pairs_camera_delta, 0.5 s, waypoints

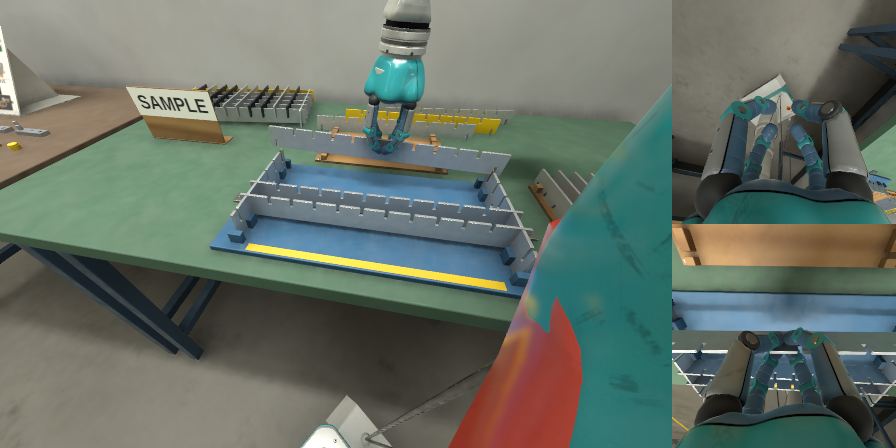R 79 -131 403, -5 72 69, 57 59 -57, 2, tips 0 -9 122, 9 0 123, 0 7 123, -8 0 122. L -480 161 -16, 0 72 70, -85 -37 38, 27, tips 0 20 123, 20 0 123, 0 -20 123, -20 0 123. Base. Head -44 44. Camera 270, 0 -72 -69

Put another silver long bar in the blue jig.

R: position x=+1 y=+6 z=+7 grip=-2 thumb thumb_x=+1 thumb_y=+16 thumb_z=-11 index index_x=-28 index_y=+0 index_z=-22 middle middle_x=+3 middle_y=-27 middle_z=-21 ring ring_x=+23 ring_y=+0 ring_z=-17 | L: position x=+0 y=+0 z=+0 grip=+1 thumb thumb_x=+0 thumb_y=+0 thumb_z=+0 index index_x=+0 index_y=+0 index_z=+0 middle middle_x=+0 middle_y=+1 middle_z=+0 ring ring_x=+0 ring_y=+0 ring_z=+1 | base forward=+0 left=+0 turn_left=+0.0
